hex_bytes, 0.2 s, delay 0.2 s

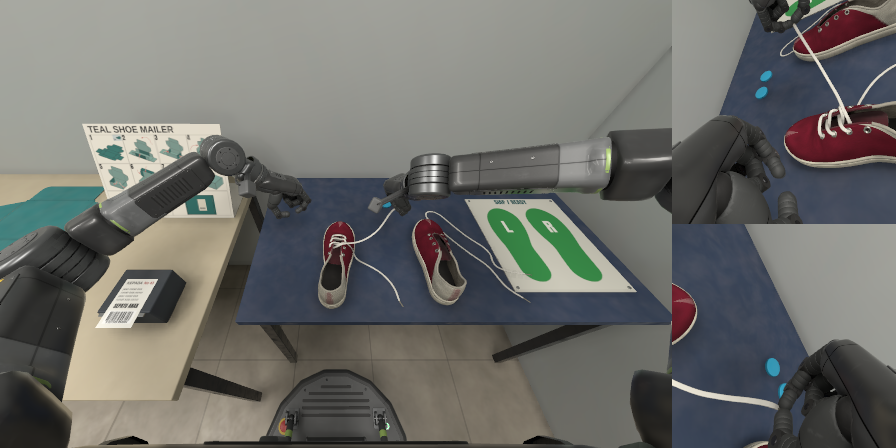R 169 436 433, 27 96 10, -35 0 94, 0, tips 18 39 107, 19 52 108, 7 45 65, -10 43 57, -21 41 52. L -114 436 410, 4 100 -8, -89 0 -46, 5, tips 18 -32 107, 18 -62 108, 6 -43 74, -10 -40 66, -21 -39 60. Base. Head 0 46. Camera 602, 0 76 66, 100 0 0

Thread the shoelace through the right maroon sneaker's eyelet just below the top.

8B07E29BD8118BD8A8FFF800800800800800800800800800800800800800800800800800800800800800F2B800800800800800800800800800800800800800800800800800800800800
